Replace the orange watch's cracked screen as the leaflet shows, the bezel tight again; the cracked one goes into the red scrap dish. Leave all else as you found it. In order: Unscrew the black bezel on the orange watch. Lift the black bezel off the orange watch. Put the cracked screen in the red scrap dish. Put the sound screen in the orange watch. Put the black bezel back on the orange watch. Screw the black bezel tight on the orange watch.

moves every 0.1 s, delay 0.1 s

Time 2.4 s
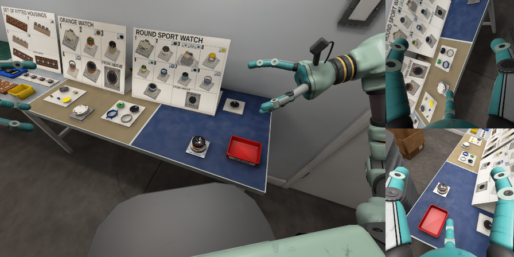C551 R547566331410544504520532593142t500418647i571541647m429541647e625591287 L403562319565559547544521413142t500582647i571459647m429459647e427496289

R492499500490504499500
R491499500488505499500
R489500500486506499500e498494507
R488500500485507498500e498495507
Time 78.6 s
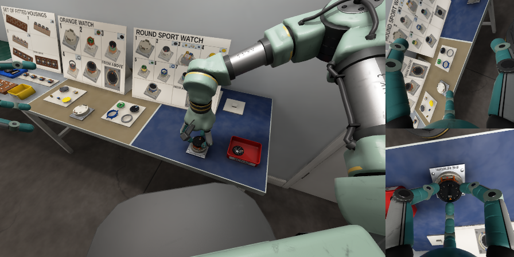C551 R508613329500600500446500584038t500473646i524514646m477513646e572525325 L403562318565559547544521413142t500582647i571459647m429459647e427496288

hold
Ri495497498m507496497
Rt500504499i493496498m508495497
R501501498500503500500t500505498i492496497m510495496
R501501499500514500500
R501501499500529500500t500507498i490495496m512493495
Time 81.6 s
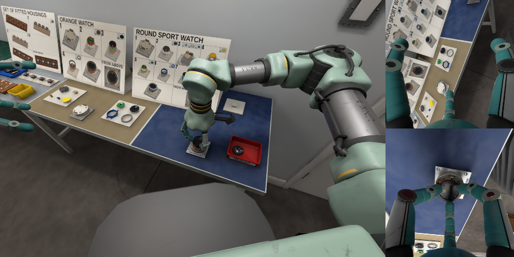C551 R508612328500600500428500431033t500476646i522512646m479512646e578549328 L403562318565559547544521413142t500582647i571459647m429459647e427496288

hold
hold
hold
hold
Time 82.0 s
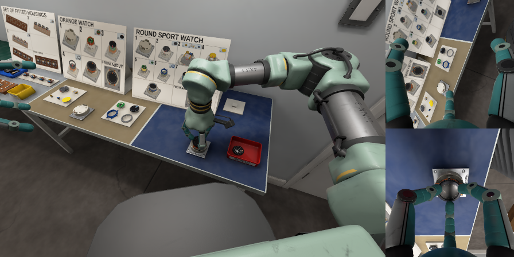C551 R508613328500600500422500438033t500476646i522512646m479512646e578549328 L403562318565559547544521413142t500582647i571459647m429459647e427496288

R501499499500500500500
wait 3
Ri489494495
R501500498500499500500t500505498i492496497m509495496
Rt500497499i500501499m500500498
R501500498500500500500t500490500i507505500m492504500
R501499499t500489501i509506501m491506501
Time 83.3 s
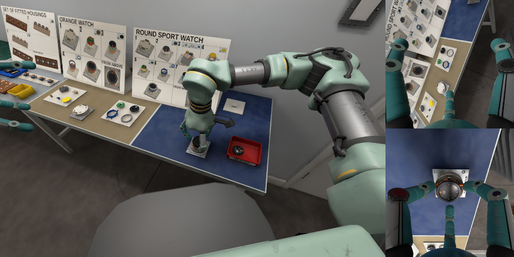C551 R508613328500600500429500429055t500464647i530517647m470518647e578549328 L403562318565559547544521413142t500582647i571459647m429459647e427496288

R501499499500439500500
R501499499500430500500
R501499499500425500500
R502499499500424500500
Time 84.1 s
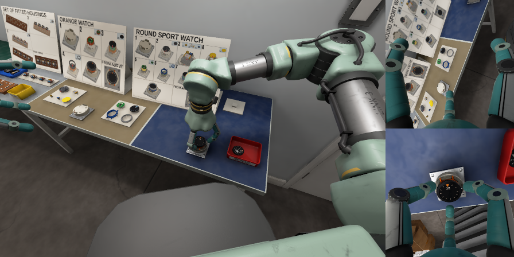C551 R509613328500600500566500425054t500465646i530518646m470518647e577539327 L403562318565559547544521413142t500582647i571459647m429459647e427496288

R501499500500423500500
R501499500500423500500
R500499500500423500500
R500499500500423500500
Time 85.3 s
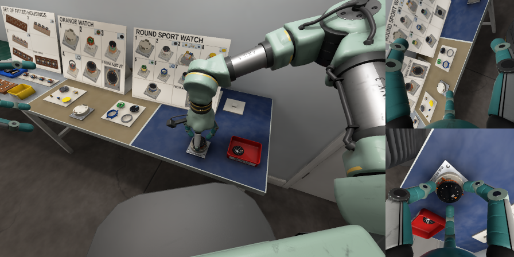C551 R508613329500600500496500600054t500465646i530518646m470518647e574527325 L403562318565559547544521413142t500582647i571459647m429459647e427496288

R500499499500443500500
R501499499500461500500
hold
R501499499
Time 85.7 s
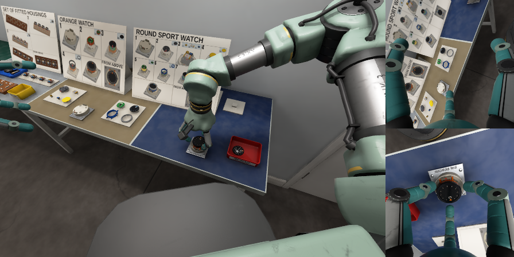C551 R508613329500600500449500586054t500465646i530518646m470518647e573526325 L403562318565559547544521413142t500582647i571459647m429459647e427496288

hold
hold
hold
Rt500504500i497498500m504497500
R501499500500499500500t500505500i496498500m505497500
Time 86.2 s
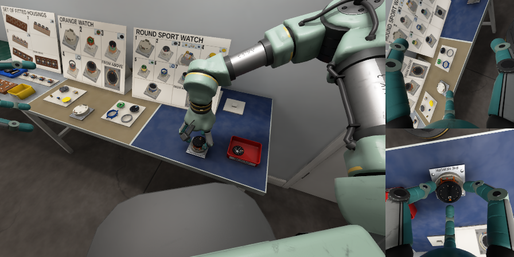C551 R508613329500600500446500584053t500465646i530517646m470518647e573526325 L403562318565559547544521413142t500582647i571459647m429459647e427496288

Ri496498500m505497500
R501499500500500500500t500505500i496498500m505497500
Rt500505500i496498500m505497500
Rt500499500i496498500m501499500
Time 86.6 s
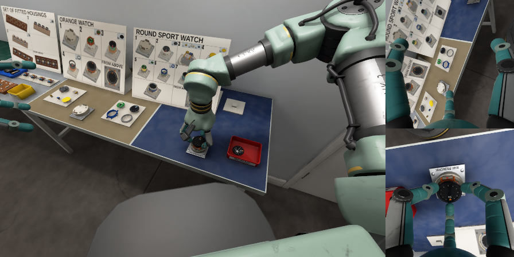C551 R508613329500600500446500584042t500471647i525515647m475514647e573526325 L403562318565559547544521413142t500582647i571459647m429459647e427496288

Rt500502500i498499500m503498499
Rt500506498i494496498m508495497
hold
Rt500507498i493496497m508495497
hold
Rt500504499i494496498m508496497
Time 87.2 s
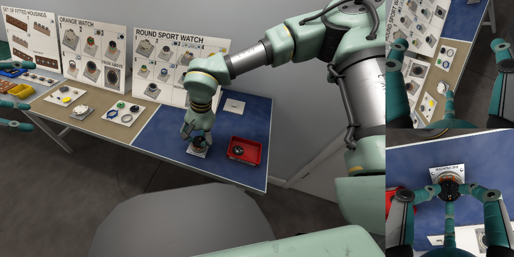C551 R508613329500600500446500584033t500476645i522513646m479512646e573526325 L403562318565559547544521413142t500582647i571459647m429459647e427496288

Rt500505499i493496498m509495497
R501501498500503500500t500505498i491495497m510495496
R501501499500514500500t500506498i490495496m511494495
R501501499500529500500t500507497i489494495m512493494
R501501499500548500500
R501501499500562500500
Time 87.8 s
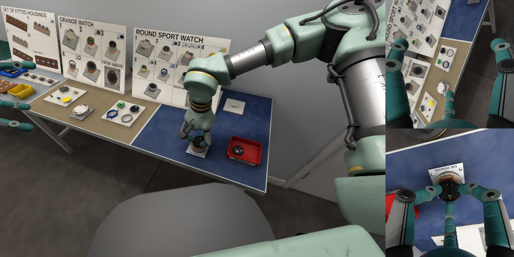C551 R508613329500600500461500592033t500476645i522512646m479512646e573526325 L403562318565559547544521413142t500582647i571459647m429459647e427496288

R501501499500572500500
R501501498500577500500
R501501498500579500500e503509502
R501501498500579500500
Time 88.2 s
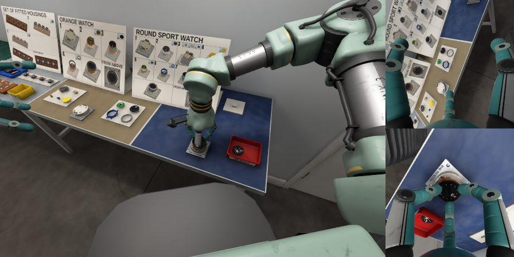C551 R508613329500600500533500594033t500475645i522512646m479512646e574529326 L403562318565559547544521413142t500582647i571459647m429459647e427496288

R501501498500579500500
R501501499500579500500
R501501499500579500500
R500501499501579500500
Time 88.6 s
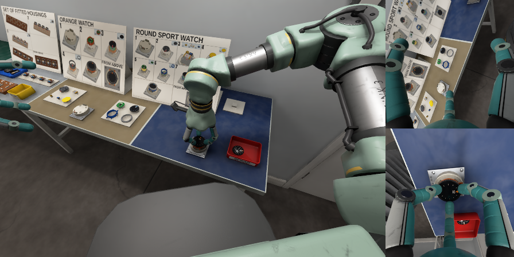C551 R509613329500600500592500539033t500476645i522512646m479512646e575532326 L403562318565559547544521413142t500582647i571459647m429459647e427496288

R500501499501580500500
R500501499501580500500
R500501499500580501500
R500501499500579501500
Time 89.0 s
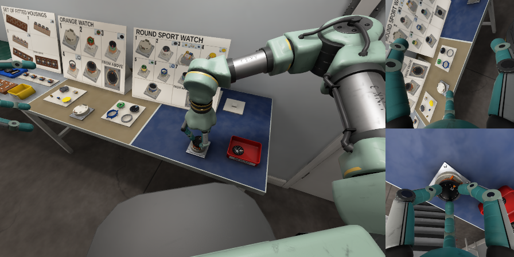C551 R509613329500600500591500458033t500476645i522512646m479512646e577536327 L403562319565559547544521413142t500582647i571459647m429459647e427496289

R500501499500579500500
R500501499500578500500
R500501500500570500500
R500501500500561500500
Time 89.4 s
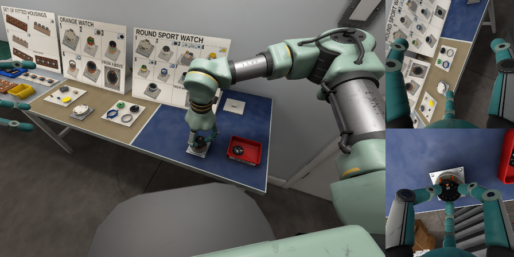C551 R508613328500600500530500405033t500476645i522512646m479512646e578542328 L403562319565559547544521413142t500582647i571459647m429459647e427496289

R501501500500554500500
R501501500500551500500
R501501500500550500500
R501501500500549500500
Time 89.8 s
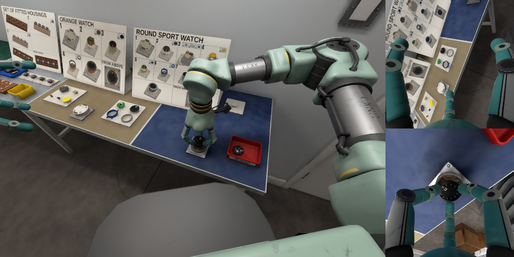C551 R508613328500600500473500404033t500476645i522512646m479512646e578545328 L403562318565559547544521413142t500582647i571459647m429459647e428496289

R501501500500549500500
R502501499500547500500
R502501499500535500500
R502501499500522500500
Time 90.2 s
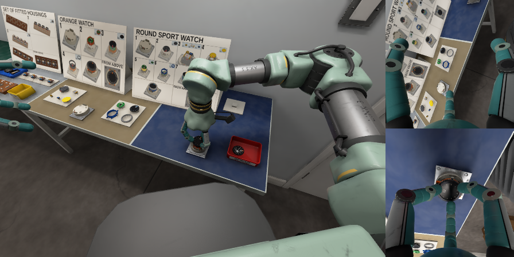C551 R508613329500600500430500428033t500476645i524510645m481515646e578549328 L403562318565559547544521413142t500582647i571459647m429459647e428496288

hold
hold
hold
hold
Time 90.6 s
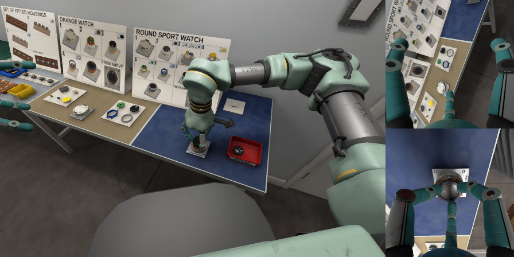C549 R505614334500600500422500438033t500476645i524509645m482516646e576551333 L400563324566559547543521412142t500582647i571459647m429459647e425497294

R502499499500494500500
R502498499500489500500
R502498499500488500500
hold
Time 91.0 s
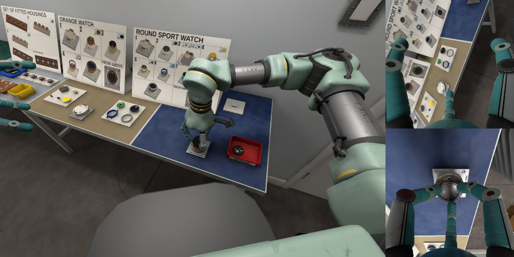C549 R506614334500600500426500433033t500476645i522510645m480515646e576550333 L400563324566559547543521412142t500582647i571459647m429459647e425497294

hold
hold
hold
hold
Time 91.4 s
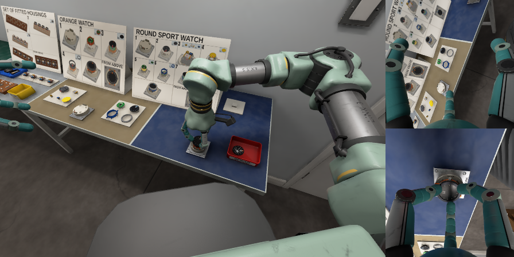C551 R508613328500600499430499429033t500476645i522511645m479515646e579549328 L403562318565559547544521413142t500582647i571459647m429459647e427496288

Rt500503500i493498498m508493497
R501498500501499500500t500479506i515510506m486506505
R501498500501500500500t500456505i536523505m459521504
Rt500448501i545527501m450527500
Rt500461496i537522496
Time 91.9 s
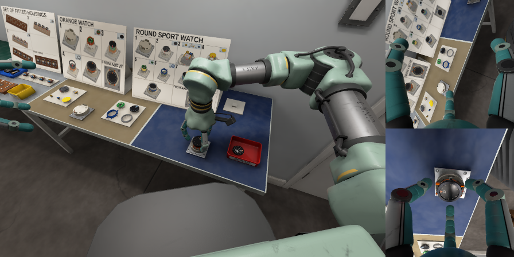C551 R508612329500600500430500429106t500437651i551529652m447531652e579548328 L403562318565559547544521413142t500582647i571459647m429459647e427496288

R500497498
R500494498
R500489498t500498499
R501481499t500500499
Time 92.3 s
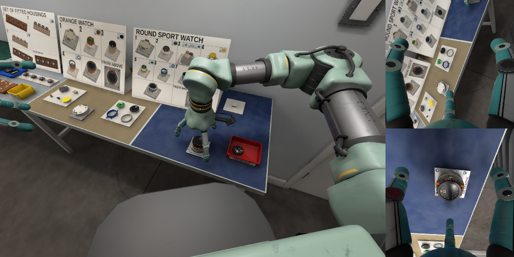C551 R508611328500600500430500429142t500418647i571541647m429541647e578548328 L403562318565559547544521413142t500582647i571459647m429459647e427496288

R501472498
R504462495503500503500
R507454490507500505500
R512449485510500508500
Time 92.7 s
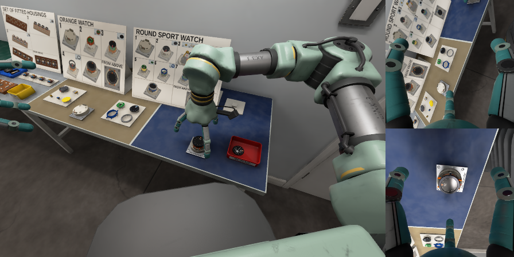C551 R509601327498600503430500429142t500418646i571541647m429541647e581542326 L403562318565559547544521413142t500582647i571459647m429459647e427496288

R514448482512500509500
R513451483511500508500
R509456487508500506500
R505465492505500504500
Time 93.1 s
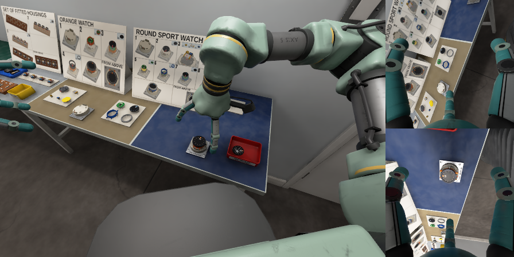C551 R512586323489598514430502429142t500418646i571541647m429541647e588534323 L403562318565559547544521413142t500582647i571459647m429459647e427496288

R502474496
R501484498
hold
hold
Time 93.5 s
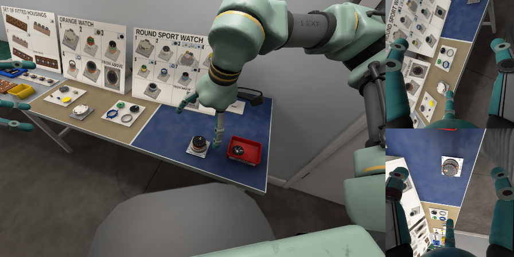C551 R513580323487598516430503429142t500418646i571541647m429541647e589530321 L403562318565559547544521413142t500582647i571459647m429459647e427496288

hold
hold
hold
hold
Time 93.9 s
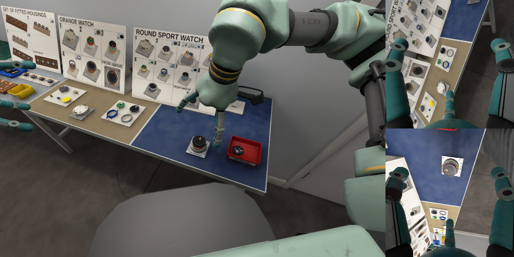C551 R513580323487598516430503429142t500418646i571541647m429541647e589530321 L403562318565559547544521413142t500582647i571459647m429459647e427496288

hold
hold
hold
hold
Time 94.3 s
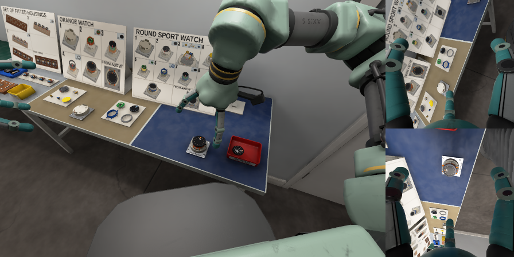C551 R513580323487598516430503429142t500418646i571541647m429541647e589530321 L403562318565559547544521413142t500582647i571459647m429459647e427496288

done
